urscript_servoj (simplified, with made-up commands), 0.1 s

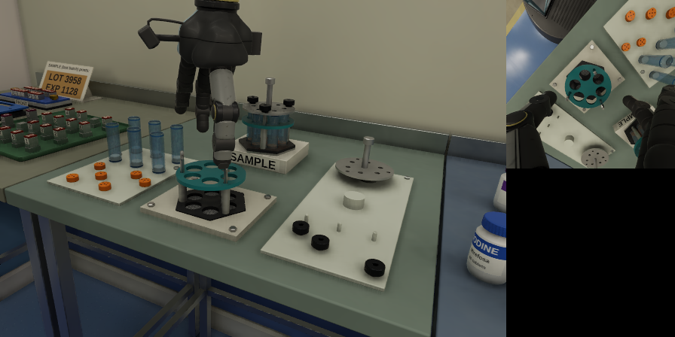R joints 37 71 -4 118 138 10 153, 417 -287 122, 2 5 -100, 87 50 4, 118, tips 0 -73 176, 30 120 161, 0 69 178, -30 123 158. Torso joints 954. Camera -119 -462 295, 91 18 -37, 21 -98 4
servoj([0.6395, 1.2305, -0.0677, 2.0562, 2.4148, 0.1768, 2.6732])
rq_move(57)
set_thumb([0.000, -0.073, 0.176])
set_index([0.030, 0.120, 0.161])
set_middle([0.000, 0.069, 0.178])
set_ring([-0.030, 0.123, 0.158])
set_torso([0.954])

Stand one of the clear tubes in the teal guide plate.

servoj([0.6436, 1.2313, -0.0644, 2.0539, 2.4123, 0.1721, 2.6734])
rq_move(58)
set_thumb([0.000, -0.071, 0.176])
set_index([0.030, 0.125, 0.157])
set_ring([-0.030, 0.124, 0.158])
